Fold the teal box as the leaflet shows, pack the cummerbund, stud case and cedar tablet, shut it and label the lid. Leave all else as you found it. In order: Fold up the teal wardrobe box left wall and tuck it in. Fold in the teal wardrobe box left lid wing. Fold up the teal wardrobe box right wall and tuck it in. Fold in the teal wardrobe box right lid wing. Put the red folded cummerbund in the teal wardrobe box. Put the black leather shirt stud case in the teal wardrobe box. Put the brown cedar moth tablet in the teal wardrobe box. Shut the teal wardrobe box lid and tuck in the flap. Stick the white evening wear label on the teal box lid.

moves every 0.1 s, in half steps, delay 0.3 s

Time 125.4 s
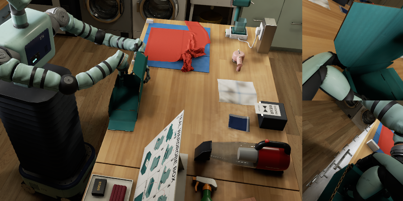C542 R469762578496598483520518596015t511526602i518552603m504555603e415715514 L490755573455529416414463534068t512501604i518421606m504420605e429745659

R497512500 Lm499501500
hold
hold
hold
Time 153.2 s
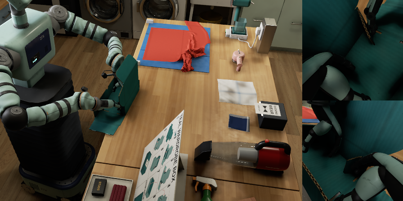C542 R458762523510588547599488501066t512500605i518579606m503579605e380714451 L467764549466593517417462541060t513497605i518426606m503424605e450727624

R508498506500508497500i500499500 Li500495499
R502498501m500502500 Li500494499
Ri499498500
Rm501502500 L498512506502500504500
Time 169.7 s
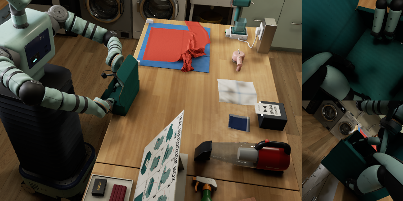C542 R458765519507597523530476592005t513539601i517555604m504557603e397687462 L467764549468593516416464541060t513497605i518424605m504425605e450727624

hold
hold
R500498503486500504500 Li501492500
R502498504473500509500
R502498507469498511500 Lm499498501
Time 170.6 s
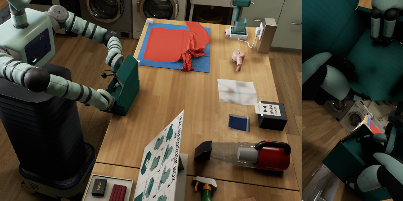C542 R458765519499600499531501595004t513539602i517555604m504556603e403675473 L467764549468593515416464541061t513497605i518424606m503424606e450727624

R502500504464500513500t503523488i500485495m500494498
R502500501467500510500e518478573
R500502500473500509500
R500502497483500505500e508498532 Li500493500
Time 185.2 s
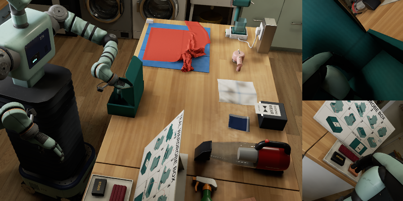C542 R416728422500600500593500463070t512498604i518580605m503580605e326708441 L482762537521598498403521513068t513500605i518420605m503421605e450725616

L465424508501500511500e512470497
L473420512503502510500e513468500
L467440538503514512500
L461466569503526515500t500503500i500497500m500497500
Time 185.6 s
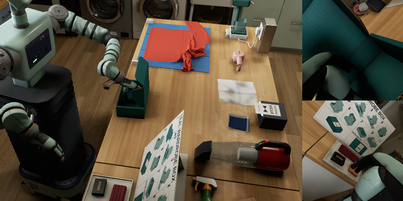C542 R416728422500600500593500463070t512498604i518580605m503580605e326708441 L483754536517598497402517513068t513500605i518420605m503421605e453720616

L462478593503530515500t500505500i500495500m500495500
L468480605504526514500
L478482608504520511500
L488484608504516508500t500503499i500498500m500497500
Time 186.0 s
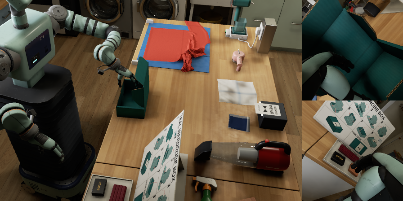C542 R416728422500600500593500463070t512498604i518580605m503580605e326708441 L476743546508600498404508526071t513502605i518418605m503419605e454717631

L493488609502518504500t500505499i500496499m500494500
L492490606500522500500m500495500
L491490592497526495500
L490492574495532491500i500498499e432500592
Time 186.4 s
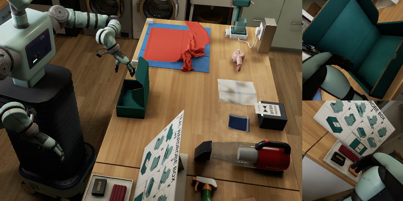C542 R416728422500600500593500463070t512498604i518580605m503580605e326709441 L472739570501600499409502541080t513507604i518414605m503414605e448713657

L491494559492534488500
L493496548492530488500
L496496528496518492500
hold
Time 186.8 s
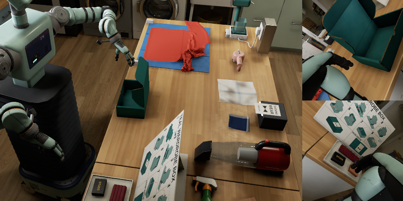C542 R416727422500600500593500463070t512498604i518580605m503580605e326708441 L471738588506600494420508560081t513510603i518414605m503411605e433712678

hold
L499498502500500500500
hold
L496498502
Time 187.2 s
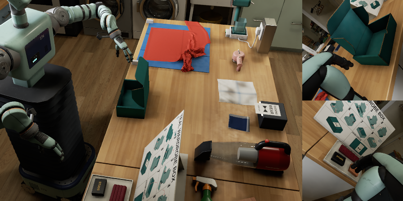C542 R416727422500600500593500463070t512498604i518580605m503580605e326708441 L470737593510599491428514568081t513510603i518415605m503411605e429711683

hold
L499498502
R497496500
R494496501 L498496503
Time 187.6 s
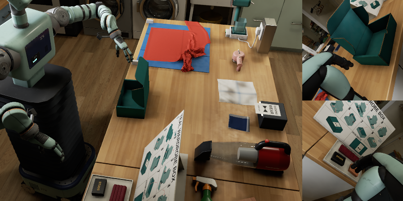C542 R416727422500600500593500463070t512498604i518580605m503580605e326708441 L470738593510599490428514568081t513510603i518415605m503411605e428711683

hold
hold
hold
hold
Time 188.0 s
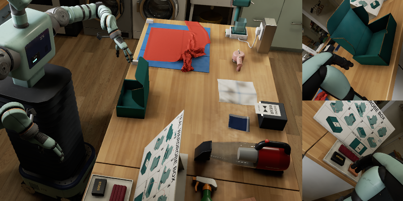C542 R415727422500600500593500463070t512498604i518580605m503580605e325708441 L470737593510599491428514568081t513510603i518415605m503411605e428711683

B503499504
B514496515
B528493528
B534492535
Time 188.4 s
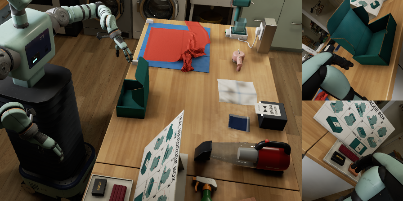C542 R416727422500600500593500464070t512498604i518580605m503580605e326708440 L470737594510599490428514568081t513510603i518415605m503411605e428711683

B529493530
B516496516
hold
hold
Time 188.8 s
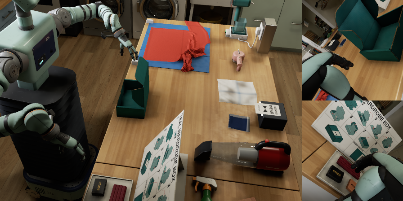C542 R443728421499600500596501472070t512498604i518580605m503580605e350708432 L480738597510599492422513561081t513510603i518415605m503411605e429711683

hold
hold
hold
hold
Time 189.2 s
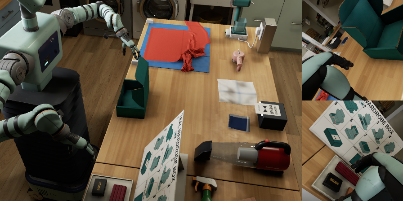C542 R441726423500600499596499473070t512498604i518580605m503580605e351708432 L478736599512599491422515560081t513510603i518415605m503411605e428710684

hold
hold
hold
R522514479500498500500
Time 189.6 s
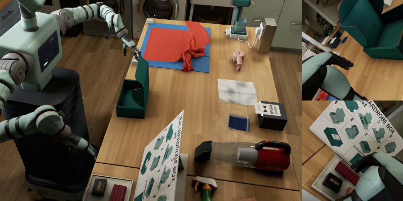C542 R444728421499600500596501473070t512498604i518580605m503580605e352708431 L481738597511599492421514560081t513510603i518415605m503411605e429711683

R553538453500494500500
R563546446500492500500
R562544444498492499500
R556540445498494499500
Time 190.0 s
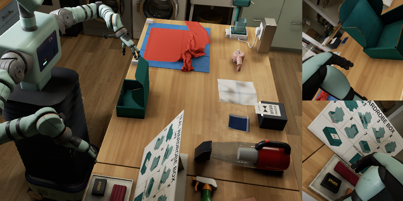C542 R448731417500600500597500475070t512498604i518580605m503580605e358711432 L479737598511599492422514560081t513510603i518415605m503411605e429711683

R554540448497494498500
R557540448497494498500
R554538451498494499500
R534524473498496499500
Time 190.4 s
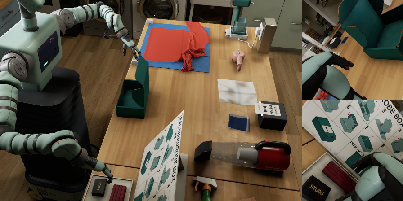C542 R462742404500600501598500480070t512498604i518580605m503580605e374717435 L480737598511599492422514560081t513510603i518415605m503411605e429711683

R511506493
hold
hold
hold
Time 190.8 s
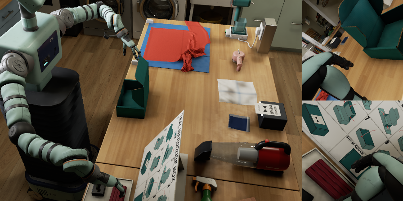C542 R470748397500600501599500484070t512498604i518580605m503580605e386717438 L480738598511599492422514560081t513510603i518415605m503411605e429711683

hold
R502498501
hold
hold
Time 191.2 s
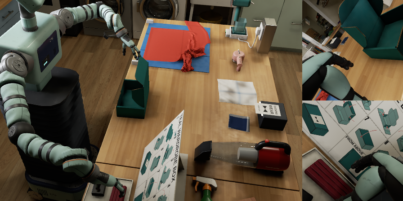C542 R469747397500600500599500483070t512498604i518580605m503580605e386717438 L480737598511599492422514560081t513510603i518415605m503411605e429711683

hold
R508526503
R516556505
R513558503
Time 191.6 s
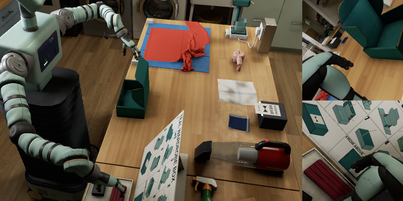C542 R470748397500600500599500483070t512498604i518580605m503580605e386717438 L480737598511599492422514560081t513510603i518415605m503411605e429711683

R504546501
R499540502
R496534502
R496518502
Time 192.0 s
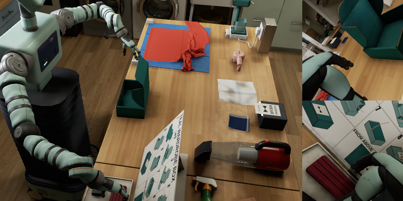C542 R473760398500600500599500484070t512498604i518580605m503580605e390721441 L480737598511599492422514560081t513510603i518415605m503411605e429711683

hold
hold
Rt500504500i500498500m500497500
Rt500507500i500495500m500495500
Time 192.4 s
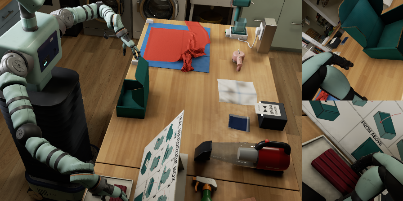C542 R472765397500600500599500483070t512498604i518580605m503580605e390723442 L480737598511599492422514560081t513510603i518415605m503411605e429711683

Rm500495500
Rt500506500i500495500m500495500
Rt500506500i500495500m500495500
Rt500506500i500495500m500495500
Rt500505500i500495500m500495500
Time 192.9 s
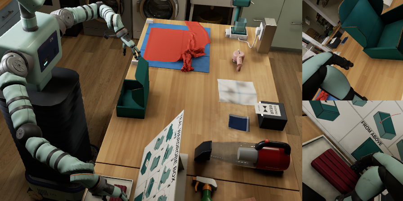C542 R472765397500600500599500483058t512505604i518575605m503575605e390723442 L480737598511599492422514560081t513510603i518415605m503411605e429711683

Ri500498500m500499500
Rt501512500i500493500m500497500
Rt501521497i500488499m500495499
R498492503t502523497i500486499m500493499
R498474503t501522496i499485499m500491499
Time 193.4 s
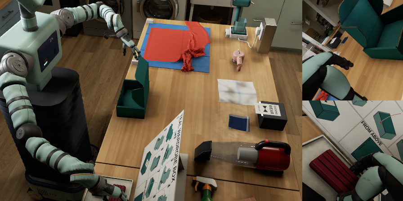C542 R472765397500600500599500483050t513509604i518571605m503572605e390723442 L480737598511599492422514560081t513510603i518415605m503411605e429711683

R498452503t502522496i499484498m500490499
R496438505
R491432508
R485428516
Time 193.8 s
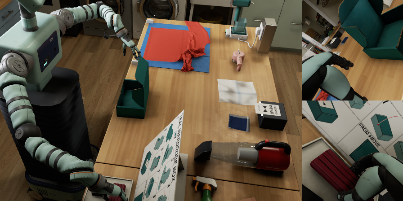C542 R472760398500600500599500483046t513512605i518570606m503571605e389721441 L480737598511599492422514560081t513510603i518415605m503411605e429711683

R481432521
R488458516
R494484508
hold
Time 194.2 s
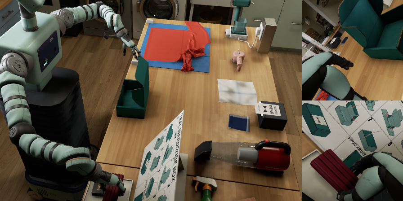C542 R470746400500600500599500483046t513511605i517570605m503570605e385717438 L480737598511599492422514560081t513510603i518415605m503411605e429711683

hold
R499494543500496500500
R501492585500494500500
R500492600500494500500t500522495m501492498
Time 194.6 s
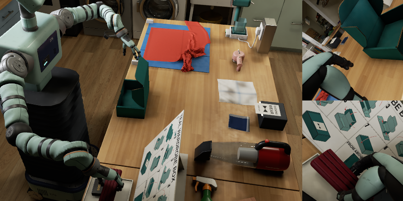C542 R469744401500600500599500483046t513511605i517570605m503570605e384717437 L480737598511599492422514560081t513510603i518415605m503411605e429711683

R499494601500494500500e485520503
R501496602e493520505
R502496601
R503496599503498500500
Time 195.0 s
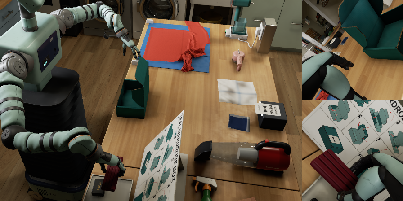C542 R470743421500600499599500488046t512511604i518570605m504570605e378721437 L480737598511599492422514560081t513510603i518415605m503411605e429711683

R503494599
R502494601
R500494600
R500496600e532512515
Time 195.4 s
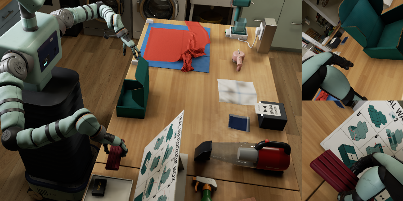C542 R471743443500600500599500489046t512511604i518569605m504570605e378723438 L480737598511599492422514560081t513510603i518415605m503411605e429711683

R501496598e538514520
R501496598
R499496598
R491496598t503522496m500492499
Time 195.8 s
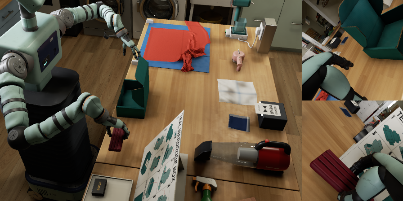C542 R472743465500600500599500489046t512511604i518569605m504570605e384725441 L480737598511599492422514560081t513510603i518415605m503411605e429711683

R486496596
R477496594e540508527
R471496592e540508529
R477496594e548502536
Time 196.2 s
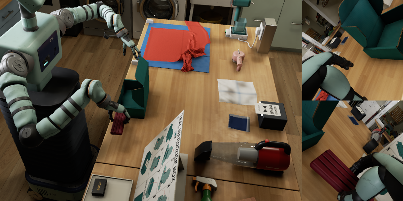C542 R471743487501600500599499489046t513511604i518569605m504570605e394726445 L480737598511599492422514560081t513510603i518415605m503411605e429711683

R486496596e558498543
R495500596e563498552
R503500597e563500562
R508498596e561498568
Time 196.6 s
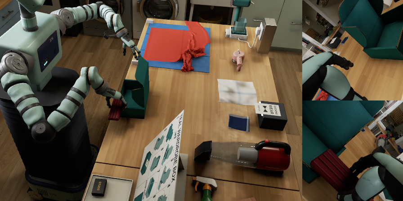C542 R466743508501600500599499489046t513511604i518569605m504570605e404727453 L480737598511599492422514560081t513510603i518415605m503411605e429711683

R515500594e557496573
R527504585e549500577
R543510572
R555528543
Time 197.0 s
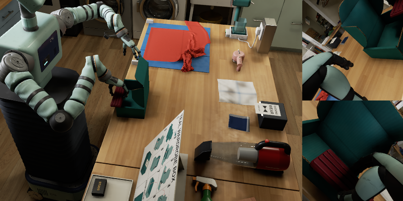C542 R469744530500600500599500489046t513511604i518569605m504570605e418726468 L480738598511599492422514560081t513510603i518415605m503411605e429711683

R560548514
R542564498
R522570495
R511564493
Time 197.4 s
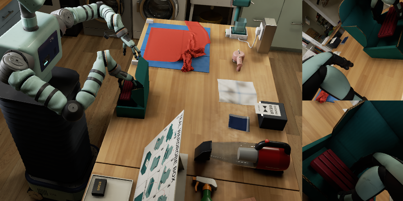C542 R481750541500600500599500488046t513511604i518569605m504570605e423728480 L480738598511599491422514560081t513510603i518415605m503411605e429711683

R505550494t500517497i500489499m500494499
R501526496t500506500i500496500m500498500
R498506496500500500500t500499500i500501500m500501500
Rt500499500i500501500m500501500
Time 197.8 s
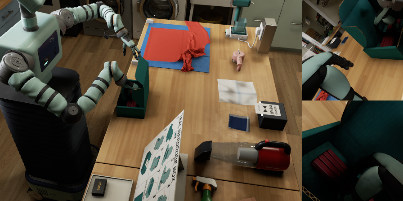C542 R485765540500600500599500489046t513511604i518570605m504570605e420734481 L480737598511599491422514560081t513510603i518415605m503411605e429711683

Rt500499500i500502500m500502500
Rt500499500i500502500m500502500
Rt500494500i500505500m500506500
Rt500488500i500510500m500510500
Rt500490500i500508500m500507500
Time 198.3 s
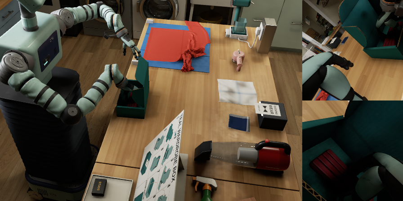C542 R485766540500600500599500489053t513507604i518573605m503573605e420734481 L480737598511599491422514560081t513510603i518415605m503411605e429711683

Rt500495500i500503500m500503500
Rt500500499
Rt500501500
hold
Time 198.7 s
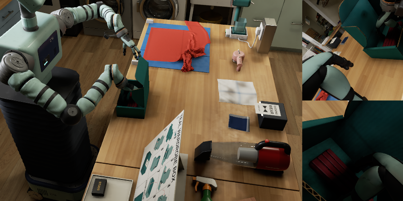C542 R485766540500600500599500489071t513498604i518581606m503581605e420734481 L480737598511599491422514560081t513510603i518415605m503411605e429711683

hold
hold
hold
R497496498 L497496495
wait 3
R490452500
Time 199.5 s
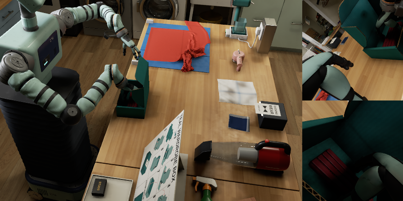C542 R485766540500600500599500489071t513498605i518581606m503581605e420734481 L480737598511599492422514560081t513510603i518415605m503411605e429711683

R479408501e519466495
R457402499e517464488
R436416490
R429440461
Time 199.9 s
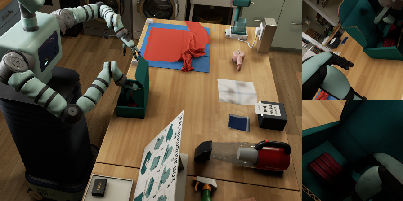C542 R483756540500600500599500489071t513498605i518581606m503581605e422731480 L480737598511599491422514560081t513510603i518415605m503411605e429711683

R428464433
R439482413
R453488402t500502500i500498500m500498500
R469494394t500503500i500499500m500499500e428506423 L498496499
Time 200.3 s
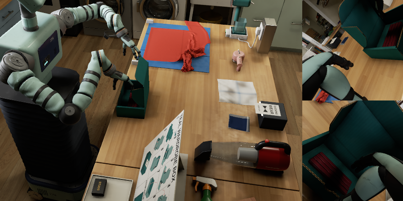C542 R468743533501600500599499489071t513498605i518581606m503581605e419727470 L480737598511599491422514560081t513510603i518415605m503411605e429711683

R482496391t500510501i500494501m500497500e423512434
R489498392t500501500i499500500m500499500e420506440
R492498391t500508500i500495500m500497499e421502448
R494498391t500497499i500502499m500499500e424500455
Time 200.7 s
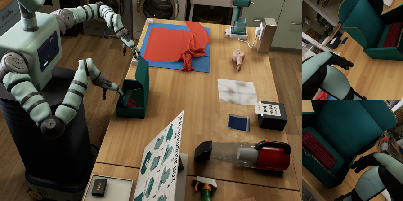C542 R461742510500600500599500489065t513502605i518578606m503579605e404727453 L480737597511599491422514560081t513510603i518415605m503411605e429711683

R494498391t500503500i500499500m500498500e427500463
R494498391t500496499i500502499m500501500e431498471
R493498393t500497500i500501500e436496475
R489498394m500501500e439496480
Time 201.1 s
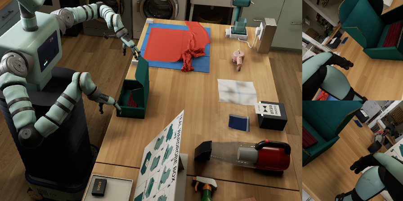C542 R460742486500600500599500489060t513504605i518577606m503577605e386728442 L480737597511599491422514560081t513510603i518415605m503411605e429711683

R486500395e446498485
R486500395e452498490
R486504395e459500493
R485506394e467502497
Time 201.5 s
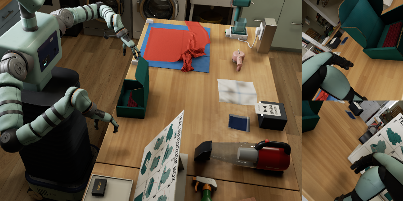C542 R458742462500600500599500489064t513501605i518578606m503578605e372727438 L480737597511599491422514560081t513510603i518415605m503411605e429711683

R484510395e476504499
R485512396e483504499
R484512398e490502500
R481514398e497502500
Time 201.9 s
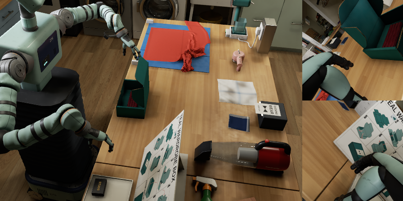C542 R455744438500600501599500489064t513501605i518578606m503578605e364727437 L480737597511599491422514560081t513510603i518415605m503411605e429711683

R482512407497498500500e504500501
R488508444
R497500485
hold
